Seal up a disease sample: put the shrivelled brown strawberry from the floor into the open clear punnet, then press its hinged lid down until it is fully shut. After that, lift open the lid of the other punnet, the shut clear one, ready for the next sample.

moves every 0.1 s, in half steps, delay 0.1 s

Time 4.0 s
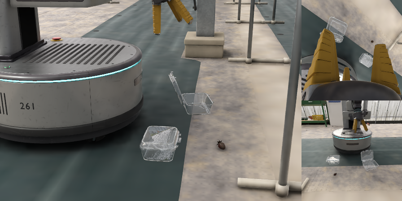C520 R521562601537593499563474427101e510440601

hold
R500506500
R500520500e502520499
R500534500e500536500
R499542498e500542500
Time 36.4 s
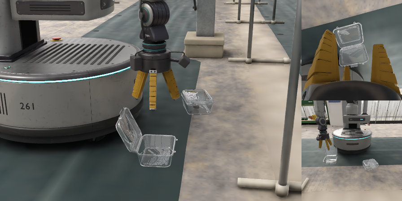C520 R502600525500600500490500400096e490477539

hold
hold
hold
hold
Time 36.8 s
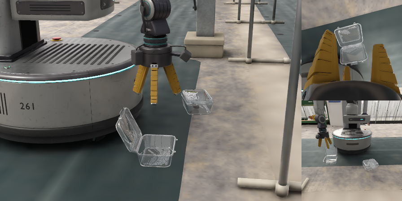C520 R503598525500600500491500400096e490473540

hold
hold
hold
hold
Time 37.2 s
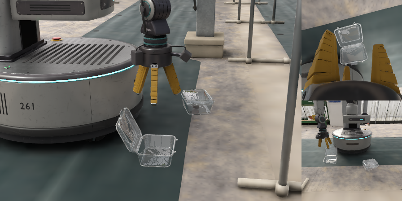C520 R503598525500600500491500400096e490473540

hold
hold
hold
hold
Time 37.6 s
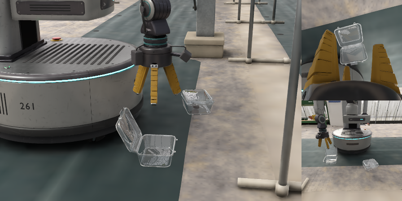C520 R503598525500600500491500400096e490473540

done
